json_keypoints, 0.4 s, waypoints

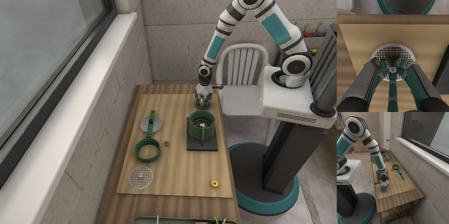R 461 -12 31, 0 0 -100, 62 79 0, 13, tips 0 -14 146, 13 -4 147, 8 12 147, -9 12 147, -14 -4 147. Base. Camera 299 939 903, 28 -65 -70, -94 -33 -6
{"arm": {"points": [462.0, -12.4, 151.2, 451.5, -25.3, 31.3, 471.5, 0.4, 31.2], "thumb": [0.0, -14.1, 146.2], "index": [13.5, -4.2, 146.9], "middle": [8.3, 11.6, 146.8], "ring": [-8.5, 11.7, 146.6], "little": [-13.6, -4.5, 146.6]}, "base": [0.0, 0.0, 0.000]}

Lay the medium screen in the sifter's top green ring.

{"arm": {"points": [461.9, -12.5, 205.8, 455.3, -20.5, 85.9, 467.6, -4.8, 85.8], "thumb": [0.0, -2.1, 139.7], "index": [-4.5, 1.9, 134.9], "middle": [-2.6, -3.9, 135.8], "ring": [2.5, -3.3, 135.6], "little": [3.4, 1.0, 135.6]}}
